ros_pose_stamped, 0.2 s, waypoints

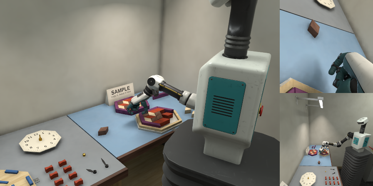R 503 -369 59, 0 1 -100, 84 54 1, 29, tips 16 16 107, 16 78 108, 6 44 74, -10 41 66, -22 40 59. Base. Camera -102 721 730, 44 -81 -39, -87 -49 2
pose: {position: {x: 0.5027, y: -0.3686, z: 0.0588}, orientation: {x: -0.481, y: -0.877, z: -0.004, w: 0.001}}
gripper: {position: 0.0291}
thumb: {thumb_x: 0.0161, thumb_y: 0.0165, thumb_z: 0.1067}
index: {index_x: 0.0162, index_y: 0.0775, index_z: 0.1078}
middle: {middle_x: 0.0065, middle_y: 0.0436, middle_z: 0.0739}
ring: {ring_x: -0.0101, ring_y: 0.0406, ring_z: 0.0660}
little: {little_x: -0.0216, little_y: 0.0395, little_z: 0.0593}
base: {forward: 0.0000, left: 0.0000, turn_left: 0.000}

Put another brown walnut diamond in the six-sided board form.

pose: {position: {x: 0.5572, y: -0.2812, z: 0.0588}, orientation: {x: -0.536, y: -0.844, z: -0.003, w: 0.002}}
gripper: {position: 0.0292}
thumb: {thumb_x: 0.0160, thumb_y: 0.0161, thumb_z: 0.1065}
index: {index_x: 0.0158, index_y: 0.0778, index_z: 0.1070}
middle: {middle_x: 0.0065, middle_y: 0.0436, middle_z: 0.0740}
ring: {ring_x: -0.0102, ring_y: 0.0405, ring_z: 0.0654}
little: {little_x: -0.0214, little_y: 0.0394, little_z: 0.0591}
base: {forward: -0.0004, left: 0.0001, turn_left: -0.001}
